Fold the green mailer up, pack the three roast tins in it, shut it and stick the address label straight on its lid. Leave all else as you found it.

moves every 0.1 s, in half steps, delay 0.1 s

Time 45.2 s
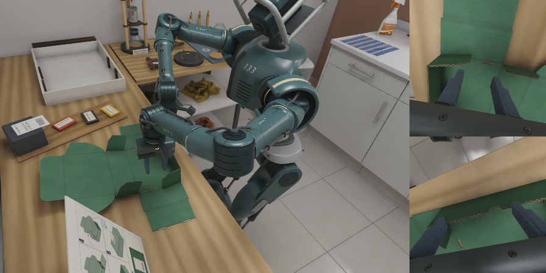C539 R478679456499600500535501406104e472596524 L474674414500600500406500466044e525602360

L436486468502496499540
L434500464502494499540
L434508464500494500534e475502521
L447526470
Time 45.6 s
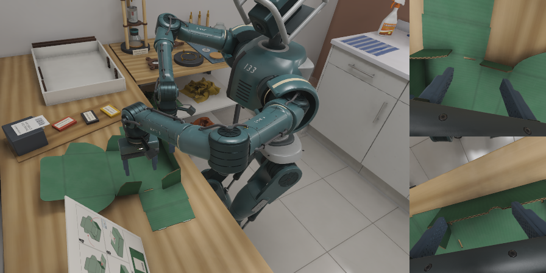C539 R478679456499600500535501406104e472596524 L460670407500600500407500463084e520602364

L468548480500498500500
L486570490500498500500
L495576496
L499568498
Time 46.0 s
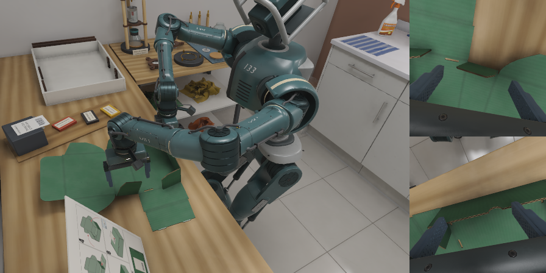C539 R478679455499600500535501406104e472596524 L454678404500600500408500461104e517606366

L499550498
L496530498
L496514498
hold
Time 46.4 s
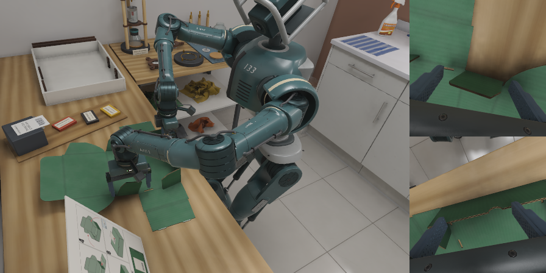C539 R478679455499600500535501406104e472596524 L454689404500600500408500461104e516611367

hold
R498536504 L502508499
R495536508 L506512501
L511506502
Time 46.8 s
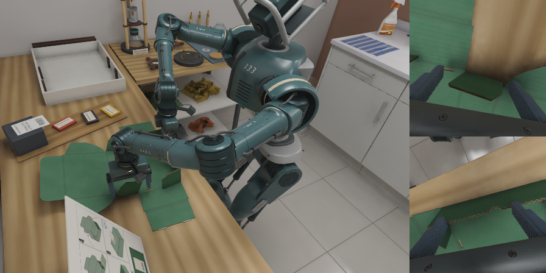C539 R478679455499600500535501406104e472596524 L455690405499600500408499461104e516611367

L513494506e507488493
L513480506501500494500e505480497
L512474507503500491500
L516472506505500490500
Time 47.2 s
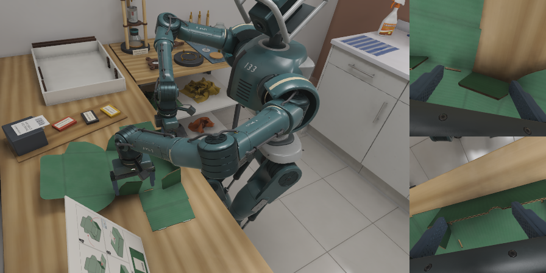C539 R478679455499600500535501406104e472596524 L458687406501600500408501461105e517609366

L521468510505500490500
L528470513503500491500
L528476513503500491500
L519488507
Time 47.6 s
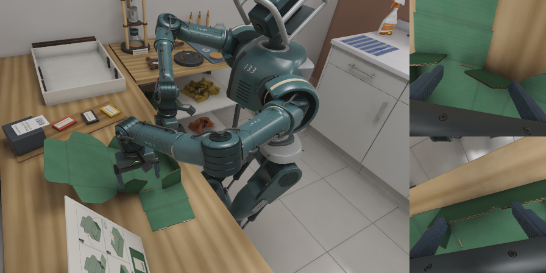C539 R478679455499600500535501406104e472596524 L464679408508600503408508461105e519606364

L508500502501500494500
L500504500
hold
L501504502
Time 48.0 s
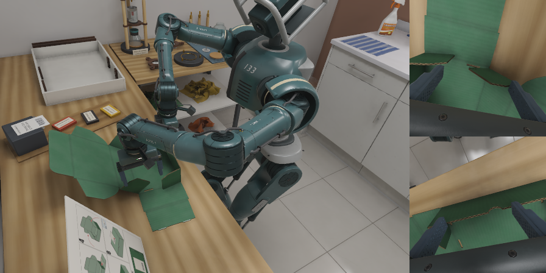C539 R478679455499600500535501406104e472596524 L465678409509600504408510461105e520606364

L517498508502500496500
L533492514505500492500
L544494519
L544500519
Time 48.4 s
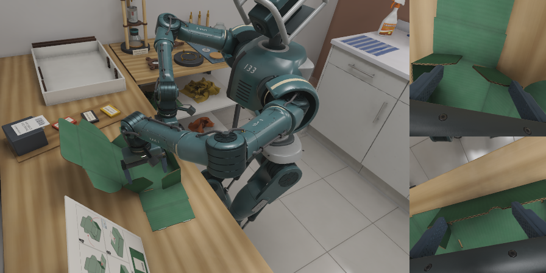C539 R478679455499600500535501406104e472596524 L471676411511599505409513461105e522605362

L526504511
L509504503
hold
hold
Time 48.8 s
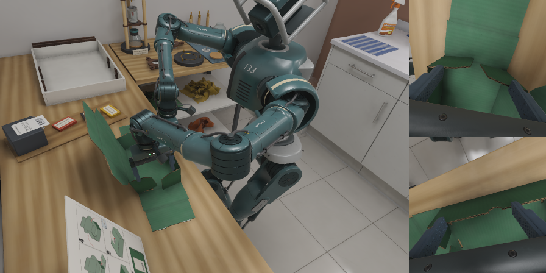C539 R478679455499600500535501406104e472596524 L475676413512599505409513461105e523605361

L500510500501500497460e498498501
L501514502501500497460e498498501
L507518503501500497460
L508520505501500497460
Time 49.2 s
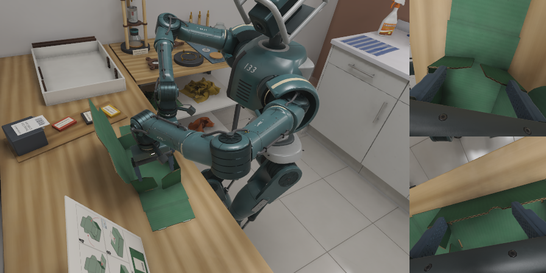C539 R478679455499600500535501406104e472596524 L475677413511599505409512461087e523604361

L509520503501500497460
L509520503501500497466
L508516502
L510514501500500500500
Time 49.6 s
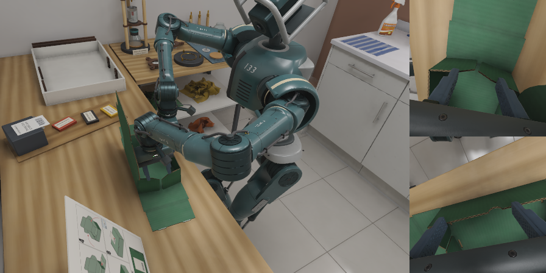C539 R478679455499600500535501406104e472596524 L477679414511599504409512461055e523605361

L507520500497500509500
L504528500492500517500
L503532501493502514500
L503536501
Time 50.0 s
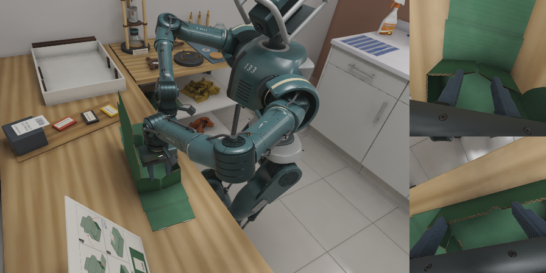C539 R478679455498600500535501406104e472596524 L477681414500600500408500461044e525605359

L504536500501500497500
hold
hold
R495518508509502499460 L502534496
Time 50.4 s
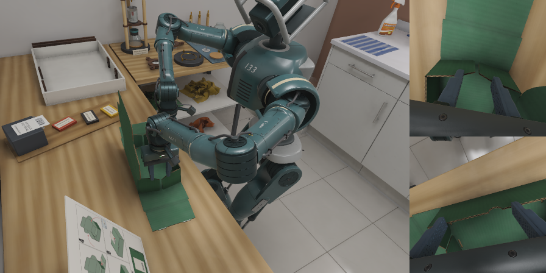C539 R478679455498600500535501406104e472596524 L478681414498600500408498461044e526605359

R495498510509500499460 L500534493
R488466522504494500460
R478438533497488499460
R459452548496492498460e504472569
